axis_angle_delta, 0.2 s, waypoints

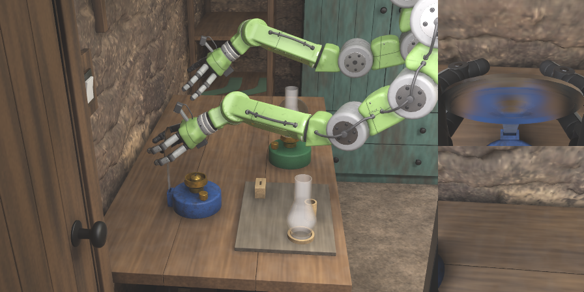R 694 -239 276, 78 7 -63, 10 -100 0, 126, tips 19 -90 136, 18 90 136, -18 90 136, -18 -90 136. L 742 28 175, 86 2 -50, 3 -100 0, 48, tips 18 35 146, 18 -29 145, -18 -35 146, -18 37 146. Base. Camera 381 1345 825, 13 -89 -43, -99 -13 -3

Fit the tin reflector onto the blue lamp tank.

right position: 0.0 0.0 0.0; thumb: 0.0 0.0 0.0; index: 0.0 0.0 0.0; middle: 0.0 0.1 0.0; ring: 0.0 0.0 0.0
left position: -0.1 0.0 -0.2; gripper: 3.3; thumb: 0.0 -0.3 0.0; index: 0.0 0.6 -0.1; middle: 0.0 1.1 -0.1; ring: 0.0 -1.2 -0.1
base: 0.0 0.0 0.0
